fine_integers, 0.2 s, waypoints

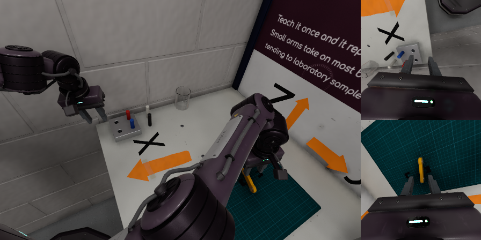R 502 -586 864, 5 -16 -99, -47 87 -17, 38. L 470 -39 934, 17 -8 -98, -45 88 -15, 38. Camera 149 -392 1378, 68 14 -72, 29 -95 9
50204,-58551,86435,-7643,30261,-2681,3798,46994,-3886,93367,-7164,28971,-1733,3842

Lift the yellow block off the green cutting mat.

50177,-58660,85426,-7641,30263,-2679,3798,46993,-3887,93364,-7166,28969,-1735,3842
